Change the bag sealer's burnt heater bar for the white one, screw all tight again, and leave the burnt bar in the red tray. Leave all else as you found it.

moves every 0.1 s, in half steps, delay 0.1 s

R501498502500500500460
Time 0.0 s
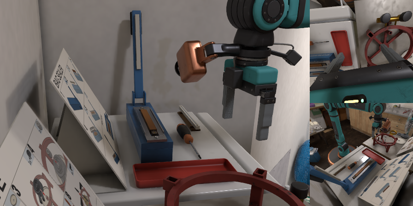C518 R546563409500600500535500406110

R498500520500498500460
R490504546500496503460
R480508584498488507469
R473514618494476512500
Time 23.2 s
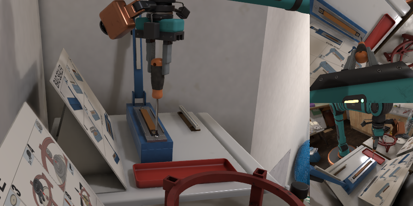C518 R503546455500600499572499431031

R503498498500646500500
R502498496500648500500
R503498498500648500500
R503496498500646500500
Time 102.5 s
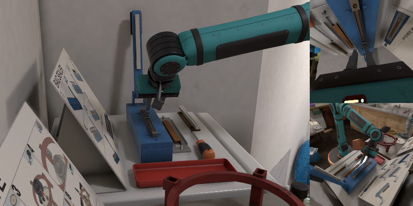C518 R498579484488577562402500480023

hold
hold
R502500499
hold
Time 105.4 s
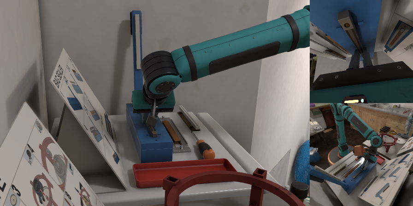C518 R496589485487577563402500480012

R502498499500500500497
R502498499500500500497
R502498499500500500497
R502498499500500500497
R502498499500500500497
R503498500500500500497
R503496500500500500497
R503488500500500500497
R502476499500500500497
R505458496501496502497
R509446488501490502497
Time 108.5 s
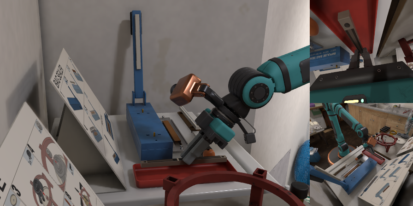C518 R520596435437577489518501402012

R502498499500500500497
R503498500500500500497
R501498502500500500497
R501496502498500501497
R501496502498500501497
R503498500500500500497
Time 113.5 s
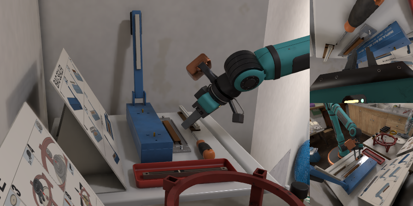C518 R525590486448577538440499420027

R522498658502576499500
R524502657503574500500
R525506656503574500500
R523508637503568500500
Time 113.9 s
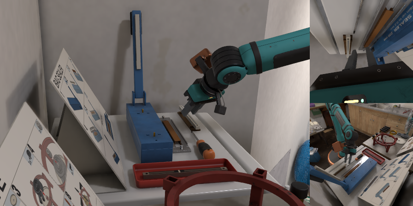C518 R529590511468577555413499450027

R518510608502554499500
R513512571502536499500
R509512541502522499500
R506508521
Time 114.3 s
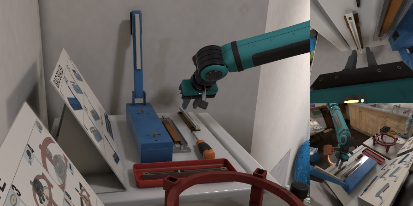C518 R531591527485577562403499477027

hold
hold
hold
hold
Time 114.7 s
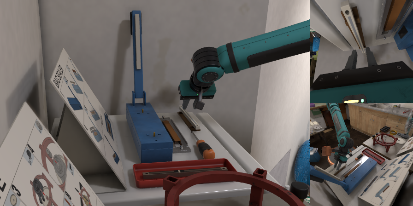C518 R531593529487577563402500480027

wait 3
R502512506
R501526512
R501540512
R502544509
R504536502
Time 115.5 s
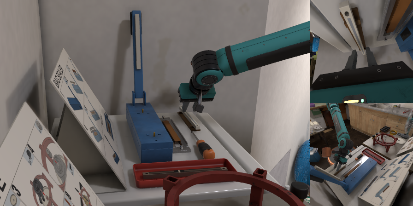C518 R531597531487577563402500480027

R503526500
hold
hold
hold
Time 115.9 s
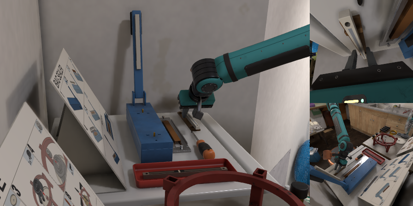C518 R531601531487577563402500480027

hold
R502498499500500500496
hold
R502498499500500500496
hold
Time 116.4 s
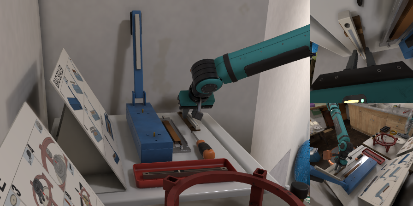C518 R531602531487577563402500480019

R503496498500500500496
hold
R503496498500500500496
hold
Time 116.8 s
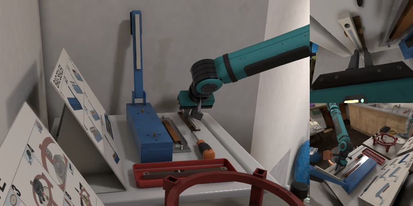C518 R531601531487577563402500480013

R503498500500500500497
hold
R503498500500500500497
R502498499500500500497
R502498499500500500497
R502498499500500500497
R502498499500500500497
R502498499500500500497
R502496499501500502497
R502488499501500502497
R502476499500500500497
R500456497500500500497
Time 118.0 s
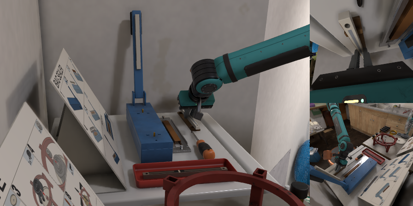C518 R531601531487576563402500480012

R495438491500500500497
R472424458500500500497
R445420424500500500497
R419430390500500500497
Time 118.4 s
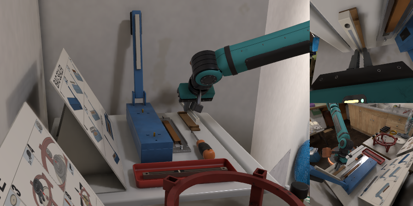C518 R529592528487577563402500480012

R407444375500500500497
R402458368500500500497
R401468364500500500497
R400480362498500501497
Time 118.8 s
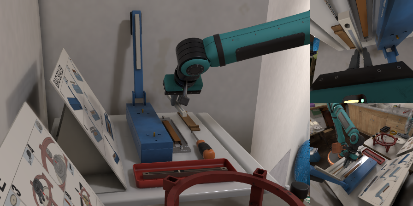C518 R514583509488577563402501480012

R402492366498500501497
R419502390498500501497
R443512420500500500497
R468516456500500500497
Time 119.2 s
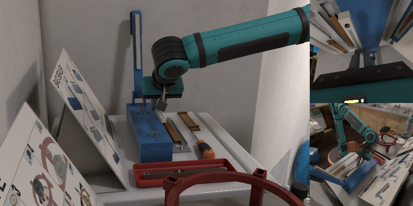C518 R499582489488577563402500480012

R486516478500500500497
R497510492498500501497
R500504497498498501497
R502500499498498501497
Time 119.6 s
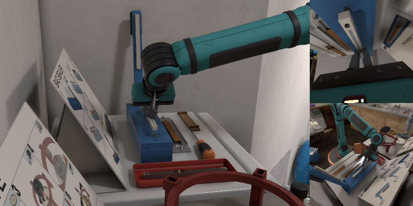C518 R496584485488577563402500480012

R503498500500500500497
R503498500500500500497
R503498500500500500497
R502498499500500500497
R502496499501500502497
R502496499501500502497
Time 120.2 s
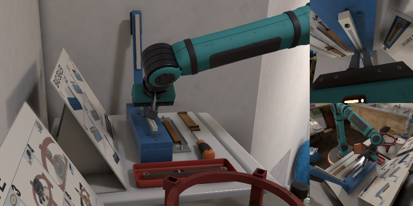C518 R496585485487577562402500480012

R502496499500500500497
R504498499500500500497
R503498500500500500497
R503498500500500500497
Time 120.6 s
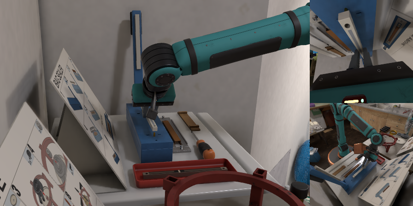C518 R496585485487577563402500480012

R502496499500500500497
R502496499500500500497
R503500498500500500497
R503504498500500500497
R503508498500500500497
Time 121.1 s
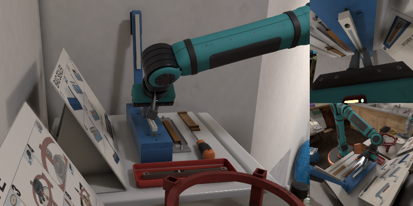C518 R496585485487577563402500480012

R502510499500500500497
R502512499500500500497
R503512500500500500497
R503512500501500502497
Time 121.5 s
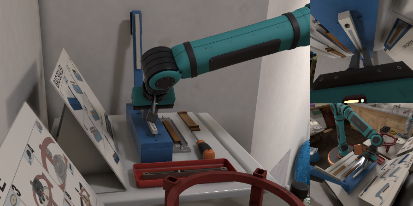C518 R496587485487577563402500480012

R503512500501500502497
R502508499500500500497
R502504499500500500497
R502500499500500500497
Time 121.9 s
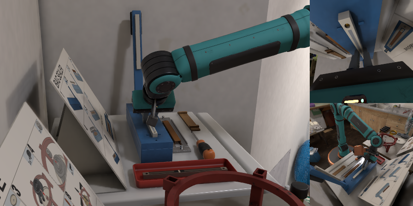C518 R496589485487577563402500480012

hold
hold
R503498500500500500512
hold
hold
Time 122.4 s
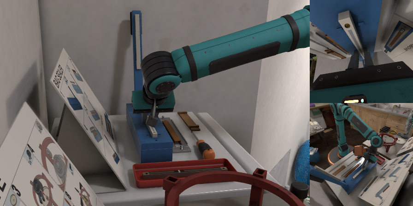C518 R496589485487577563402500480024

hold
R502492499
R502482499
R504468499
R508450501
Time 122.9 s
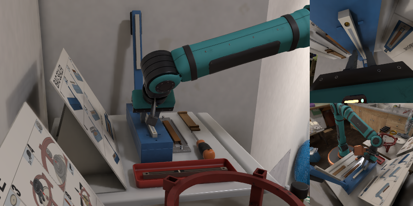C518 R496588485487577563402500480024

R529448505497500500500
R567462514492500499500
R600496521486500498500
R614536525483500498500
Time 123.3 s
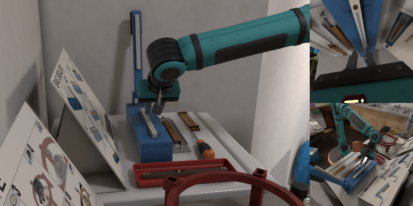C518 R504582487488579560402500480024

R597562520486500498500
R565568512
R536556507
R517538502
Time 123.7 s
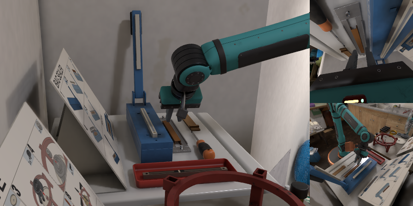C518 R517592489488582555402499480024

R507522499
hold
hold
hold
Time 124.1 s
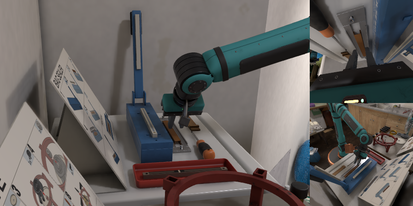C518 R517595489488583555402500480024

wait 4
R501510507
R500524516
R500538516
R500542510
R501536502
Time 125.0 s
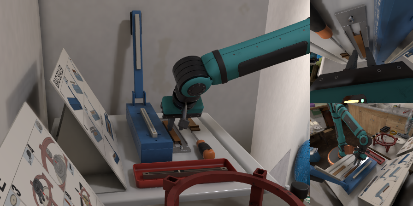C518 R517599491488583555402500480024

R503526500
R502512499498500501500
hold
hold
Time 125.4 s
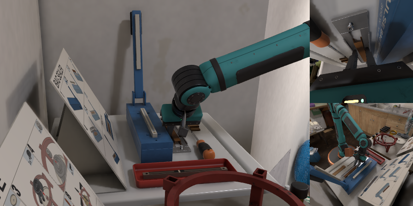C518 R517603491488583555402499480024

hold
R503498500500500500493
hold
R503500500500500500493
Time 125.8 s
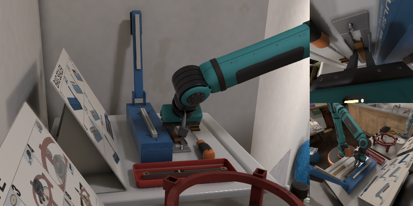C518 R517603491488583555402499480019

hold
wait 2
R502490499
R502478499
R502458499
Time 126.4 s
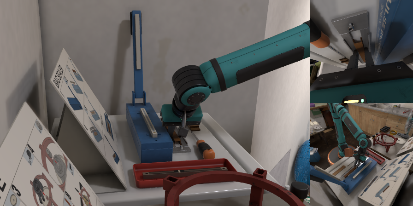C518 R517603491488583554402499480019

R503436500
R500402497
R496372495
R487348487
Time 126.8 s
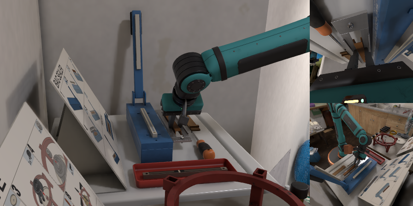C518 R517590491488583554402499480019

R480342480503500500500
R466348466
R452368451
R431422435504498502500
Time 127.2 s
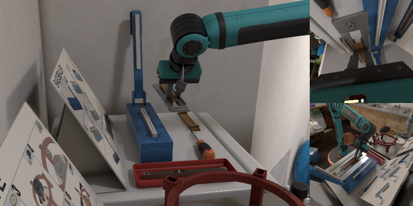C518 R512566487488583555402500480019

R420488428
R428560434504498502500
R449606451504500502504
R473608473
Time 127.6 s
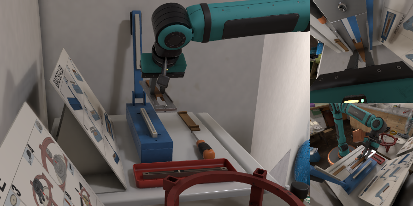C518 R500570476488581557402500479019

R490588487
R498556494
R500532497
R502514499
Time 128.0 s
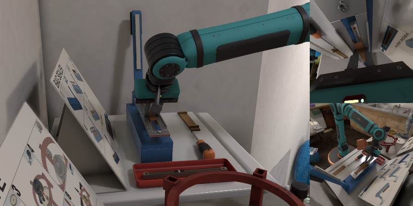C518 R498582475487581557402499480019

hold
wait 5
R501498502
R502498506
R500498510
